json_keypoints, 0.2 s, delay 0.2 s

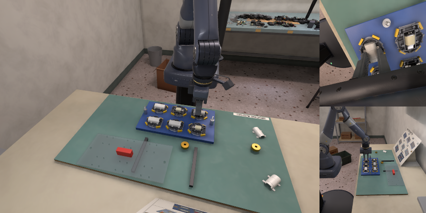R 422 105 49, 0 1 -100, 100 0 0, 21. Base. Camera 938 105 476, -74 -22 -63, -27 96 -3
{"arm": {"points": [421.4, 104.0, 169.2, 401.5, 105.1, 49.1, 442.4, 105.0, 49.3]}, "base": [0.0, 0.0, 0.000]}

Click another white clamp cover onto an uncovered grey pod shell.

{"arm": {"points": [421.0, 103.8, 168.4, 384.1, 104.9, 48.2, 459.0, 104.8, 48.6]}}
